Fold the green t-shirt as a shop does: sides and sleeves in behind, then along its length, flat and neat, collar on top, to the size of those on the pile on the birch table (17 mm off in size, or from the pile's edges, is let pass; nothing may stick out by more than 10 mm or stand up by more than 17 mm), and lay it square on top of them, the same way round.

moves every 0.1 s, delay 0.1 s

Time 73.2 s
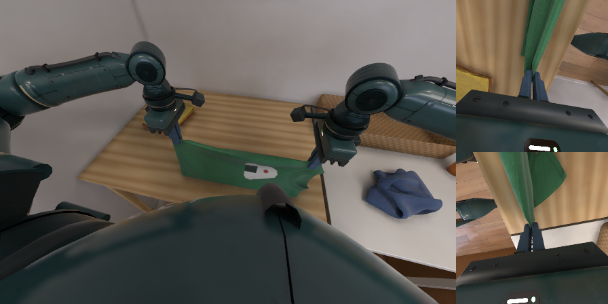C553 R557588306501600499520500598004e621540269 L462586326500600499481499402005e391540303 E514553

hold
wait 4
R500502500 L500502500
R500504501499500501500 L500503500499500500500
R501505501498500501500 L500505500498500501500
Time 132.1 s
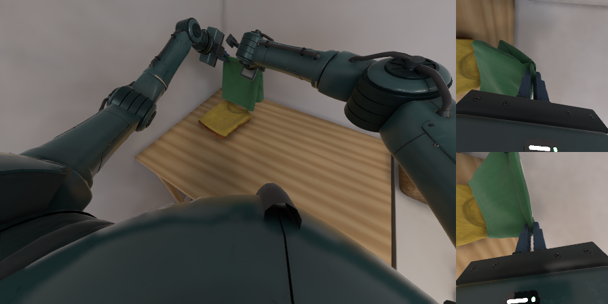C553 R525567405522554581536418544007e559531300 L498567427552557564535418544007e444556324 E514553

R503504507501500499500 L503503507502500499500
R502503506501500499500 L502503506
R502502505501500499500 L502503505501500499500
R502503504501500499500 L502502504
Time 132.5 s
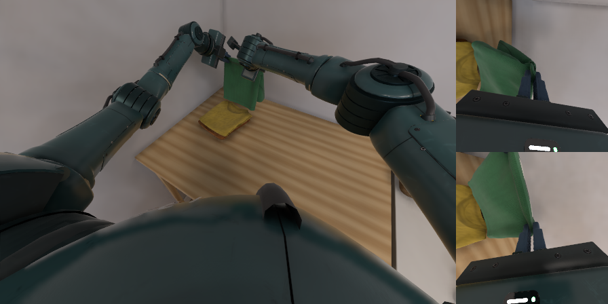C553 R526569408523553582535417543007e556533300 L500568430553555565534417543007e447555325 E514553

R503503504501500499500 L502503504
hold
hold
hold
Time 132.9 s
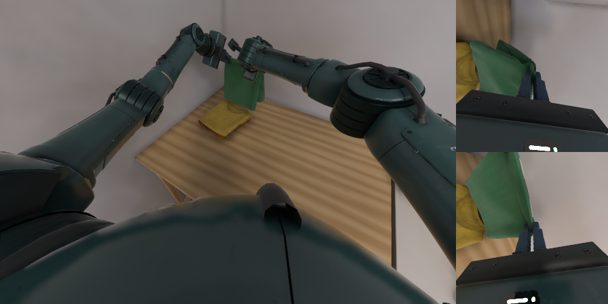C553 R527570409523552582534416543007e555535300 L500570431553555565534416543007e449553325 E514553

hold
hold
hold
hold
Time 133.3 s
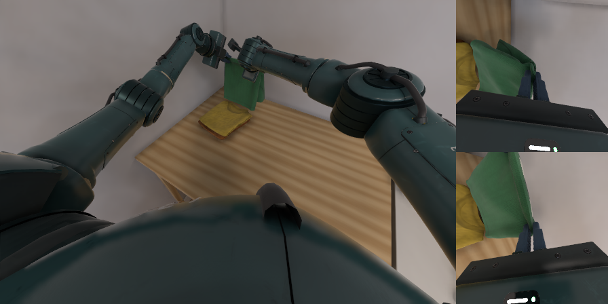C553 R527570409523552582534416543007e555535300 L500569431553555565534416543007e449553325 E514553

hold
hold
hold
hold
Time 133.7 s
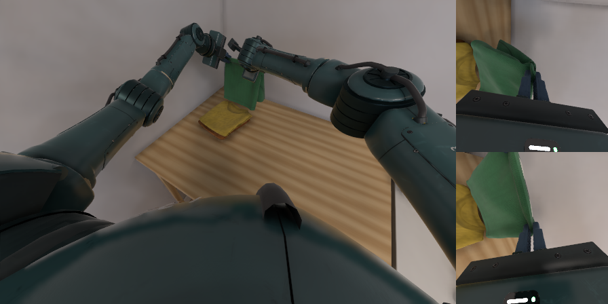C553 R527570409523552582534416543007e555535300 L500570431553555565534416543007e449553325 E514553

R501502501 L500502501501500499500
R501504502501500500500 L501504502
R501506502 L502505503
R501506501501500499500 L502505502501500500500
R502506501 L501506501501500499500
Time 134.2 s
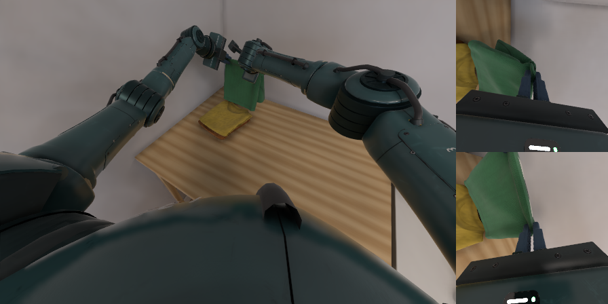C553 R528571410523551583534416542007e554536300 L500571432554554565534416542007e450553325 E514553

R501506501 L500506501501500499500
R501506501 L501505501
R500505500501500500500 L500506500
R499505499 L499506499
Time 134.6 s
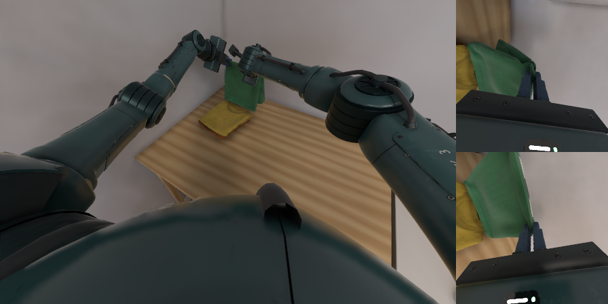C553 R528574410524550583534416542007e554537300 L501573433554552566533415541007e451554325 E514553

R498505498 L498505498
R497504496e501497501 L496504496
R496504494 L495503494
R494503492 L494504492
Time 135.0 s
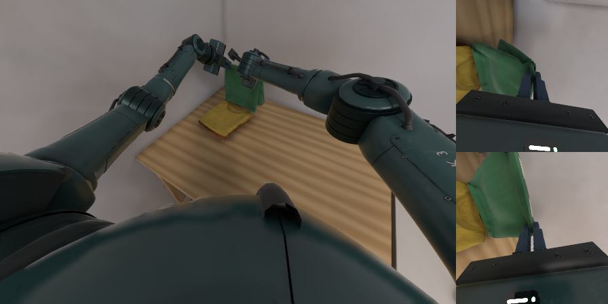C553 R527576409524550584534415541007e554538300 L500576432554552566533415541007e449557324 E514553

R493504491 L493504492e484511496
R493505492 L493505491
R493505492 L493505491
R494506492 L494505492
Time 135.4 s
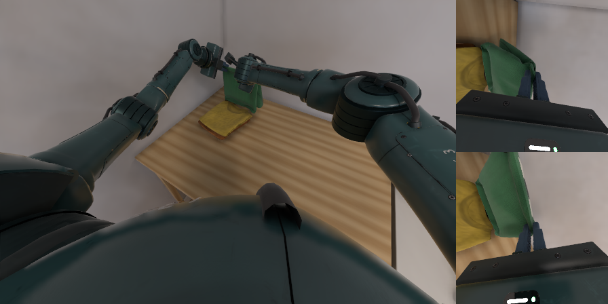C553 R524578406523549584534415541007e556537301 L497578428554552566533415541007e442563322 E514553

R494505492 L494505492
R493506492 L494506492
R493506492499500500500 L493506492
R493506492 L493506492
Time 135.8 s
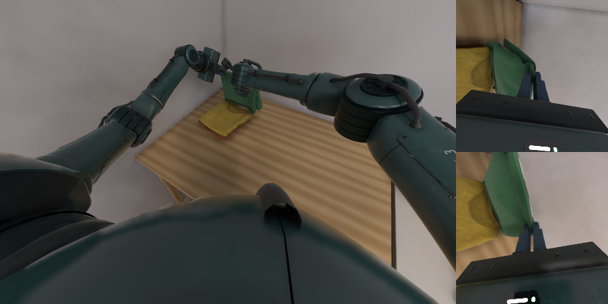C553 R522580402524549584534415541007e557537301 L495580425554553566533415541007e438567320 E514553

R493506492 L494506492500500500500
R494507492 L493506492
R493507492 L493506492
R493507492499501500500 L493507492499500500500
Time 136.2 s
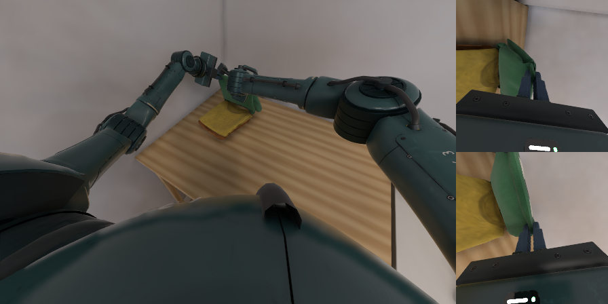C553 R519583399523550583534415541007e558538301 L491583421554553566533415541007e433571317 E514553

R493507492 L493508492
R493507492 L494507492
R493508492500500501500 L494508492500500501500
R493509491 L493508492499500501500
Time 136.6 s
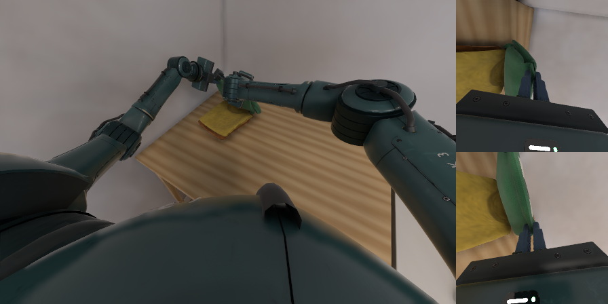C553 R516586395524551583534416542007e557539300 L489586417554553565533415542007e429574314 E514553

R494509492499500500500 L493509491
R494508492499500500500 L493508492
R493508492 L494508493
R496505496 L497505496
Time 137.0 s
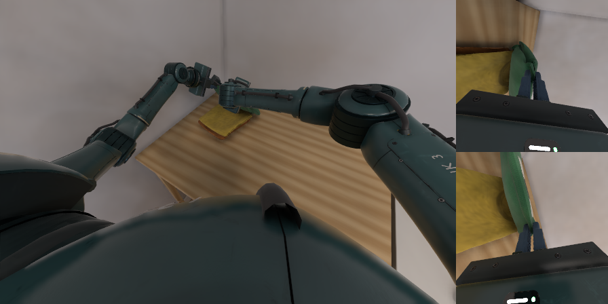C553 R513590391523552582535417543007e557541300 L485590414553555565534416543007e425577311 E514553

hold
L500499500
L500499500500500501500
hold
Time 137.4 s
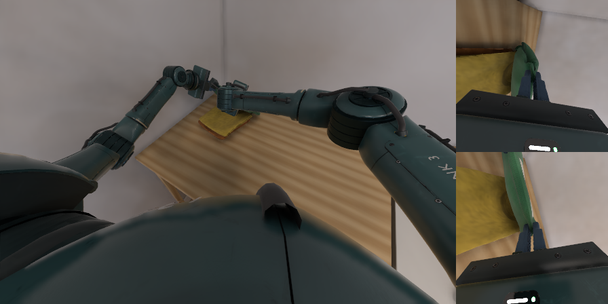C553 R512591390523552582535417543007e556542300 L485591413553555565534416543007e424578310 E514553

hold
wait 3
R501500500
hold
hold
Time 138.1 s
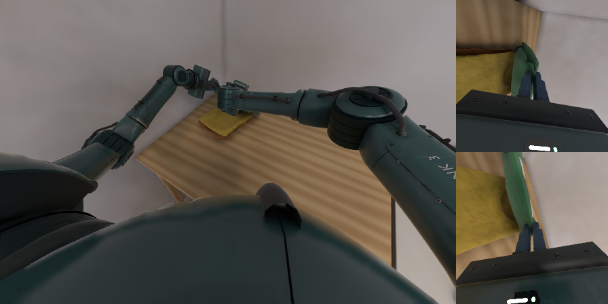C553 R512591390523552582535417543007e556542300 L485591413553555565535417543007e424578310 E514553

hold
R497504496499500501500e499497500 L497504496499500500500
R494508493498500501500 L495508493
R493509492 L493510492499500500500
R494510492499500501500 L494510492
